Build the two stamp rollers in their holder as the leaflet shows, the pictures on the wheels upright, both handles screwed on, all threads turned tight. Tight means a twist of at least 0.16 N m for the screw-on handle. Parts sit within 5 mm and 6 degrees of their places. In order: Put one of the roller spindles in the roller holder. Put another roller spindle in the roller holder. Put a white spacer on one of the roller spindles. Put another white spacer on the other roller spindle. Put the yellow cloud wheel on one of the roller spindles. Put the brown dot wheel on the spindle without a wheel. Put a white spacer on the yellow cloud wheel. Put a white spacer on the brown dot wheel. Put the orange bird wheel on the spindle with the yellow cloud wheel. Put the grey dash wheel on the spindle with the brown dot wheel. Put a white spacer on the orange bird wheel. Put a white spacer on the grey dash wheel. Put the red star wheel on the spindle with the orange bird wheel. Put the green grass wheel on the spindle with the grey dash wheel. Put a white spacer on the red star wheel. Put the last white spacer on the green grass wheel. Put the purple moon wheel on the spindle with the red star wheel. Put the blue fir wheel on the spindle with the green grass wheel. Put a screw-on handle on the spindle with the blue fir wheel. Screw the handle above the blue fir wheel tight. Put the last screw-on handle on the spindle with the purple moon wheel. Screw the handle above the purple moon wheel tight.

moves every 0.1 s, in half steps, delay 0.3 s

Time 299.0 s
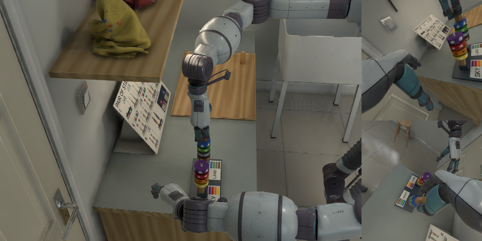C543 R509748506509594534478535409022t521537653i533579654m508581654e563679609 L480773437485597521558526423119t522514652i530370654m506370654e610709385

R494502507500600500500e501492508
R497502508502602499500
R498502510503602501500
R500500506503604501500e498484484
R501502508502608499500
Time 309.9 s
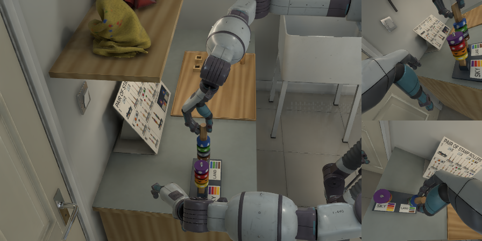C543 R508748508529594482419534548023t521537653i533580654m509580655e563675609 L480772437485597521558526423119t522514652i530370654m506370654e610709385

R506502500501582497500
R504502498501552497500
hold
R502502499500506500500
Ri500496499m500490496
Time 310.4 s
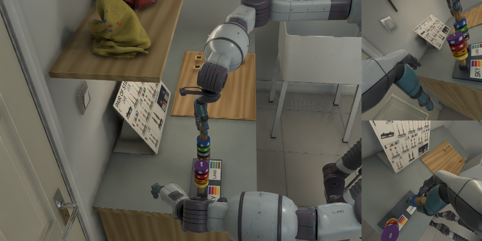C543 R509748508503594466492534594023t521537653i533580654m509580655e562679601 L480773437485597521558526423119t522514652i530370654m506370654e610709385

hold
Rt500513497
Rt500506498i500498499m500495498
R497500499t499500500i499500500m499500500
Rt500499500i499501500m500501500
hold
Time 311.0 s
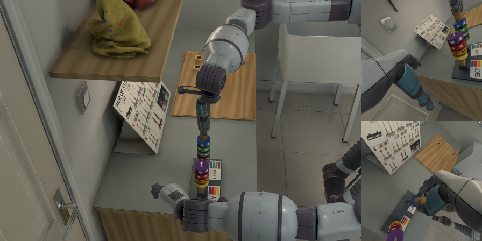C543 R509748508499594467501533594022t521537653i534580654m509580655e562680599 L480773437485597521558526423119t522514652i530370654m506370654e610709385

Rt501500500i500501500m500502500
Rt500499500i500502500m500502500
Rt500494500i500506500m500506500
Rt501493500i500507500m500506500
Rt501495500i500505500m500504500
Rt501499500i501501500
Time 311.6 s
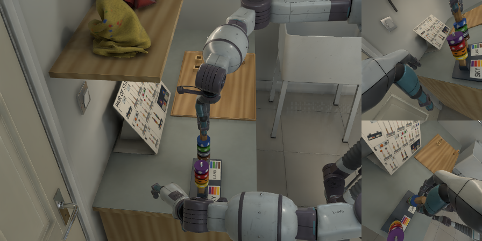C543 R509748508499594466501534594027t521534654i533582654m509582655e562680599 L480773437485597521558526423119t522514652i530370654m506370654e610709385

hold
hold
R500500500500486500500i500499500
R498502501500464500500e500486511
R496502500499432498500
R493500499499404498500e502476532
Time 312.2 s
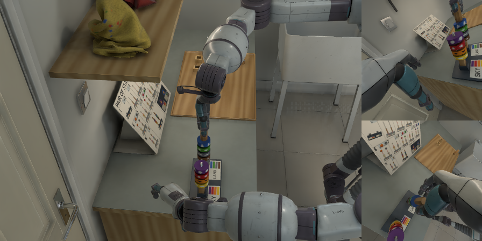C543 R509748508500594466501534594037t521529654i534587654m509587655e562681599 L480773437485597521558526423119t522514652i530370654m506370654e610709385

R492498497500386500500
R494498496498380501500e506482541
R495498493498380501500
R497498493498384501500e506492536
R499502492498388501500e505502533
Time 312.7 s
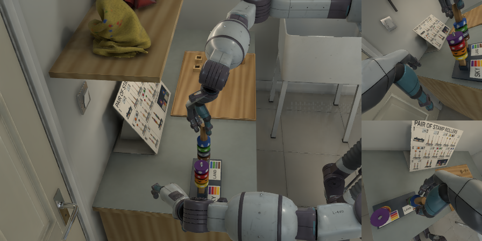C543 R508748508524594475437534570037t521529654i534587654m509587655e562676604 L480773437485597521558526423119t522514652i530370654m506370654e610709385

R499500492496392500500e504492526
R499498492496396500500e504494520
R501498493497398499500e503504512
R506502493497400499500
R505500491497400499500
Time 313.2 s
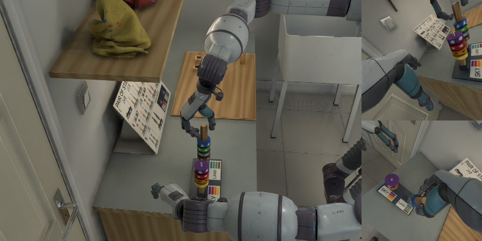C543 R508748507534594507407535485037t521529654i534587654m509587655e563674612 L480773437485597521558526423119t522514652i530370654m506370654e610709385

R504498494497400499500e500524494
R507500495497400499500
R507500497497400499500
R509502496499400498500e497524471
R506500500499398498500e496514465
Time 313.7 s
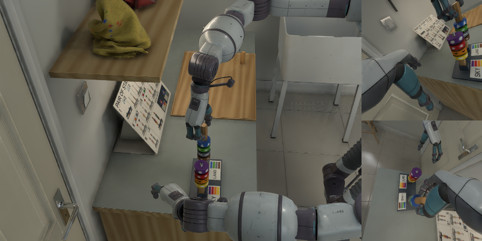C543 R508748507517594530453535419037t522529654i534587654m509587655e564678612 L480773437485597521558526423119t522514652i530370654m506370654e610709385

R506498500502394499500
R507500501502390499500
R508500503502388499500e494508455
R507500506501386497500
R505498507502382499500e494490459
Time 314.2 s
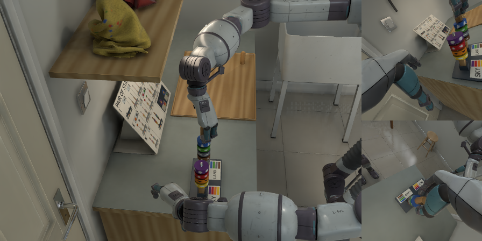C543 R509748507486594531536534413037t522529654i534587654m509587655e563683606 L480773437485597521558526423119t522514652i530370654m506370654e610709386

R505500507504382498500e495476461
R501500508504384500500e496470469
R499498509504384498500e498474475
R499500509502384499500e498478486
R498500510502396499500e500480494
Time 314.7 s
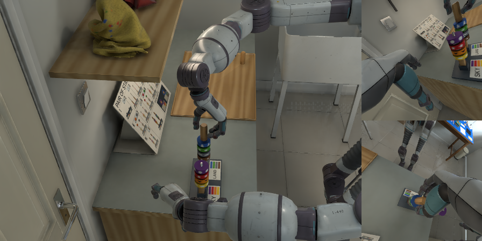C543 R509748507466594504593534485037t522529654i534587654m509587655e562683597 L480773437485597521558526423119t522514652i530370654m506370654e610709385

R498498505503418501500e499482498
R497498503503450501500
R499500503503478501500
R500500500
hold
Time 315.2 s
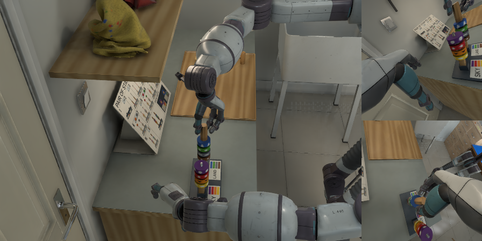C543 R509748508475594477571535562037t522529654i534587654m509587655e562678594 L480773437485597521558526423119t522514652i530370654m506370654e610709385

Rt500501499m500499499
R500500500500496500500t500505499i500497500m500495499
R500500500500490500500t500508500i500493500m500492500
R498500501500486500500t500510500i500490500m500490500
R498502501500484500500t500499500i499500500m500501500
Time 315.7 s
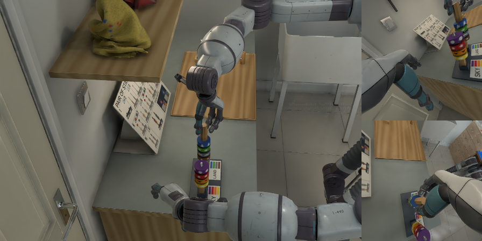C543 R509748508476594476567534566036t522530653i534587654m509586654e561677594 L480773437485597521558526423119t522514652i530370654m506370654e610709385

R498502501500486500500t500507498i499497499m500497498
Rt501517495i499494498m499493497
Ri499492498
hold
R502500499500516500500t501516496i499493498m500490497
